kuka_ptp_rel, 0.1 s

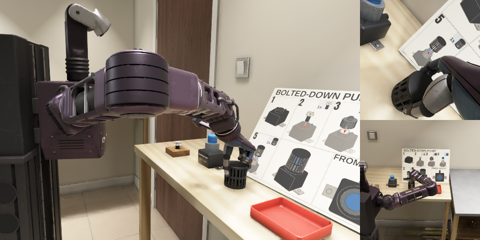R joints 121 61 -124 118 78 -46 38, 488 -186 894, 0 0 -100, 91 42 0, 51, tips 13 8 105, 20 71 106, 5 72 105, -8 35 47, -18 35 43. Torso joints 539. Base. Camera 223 -784 1128, 17 97 -16, 98 -17 3

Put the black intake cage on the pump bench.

GRIP(36.2)
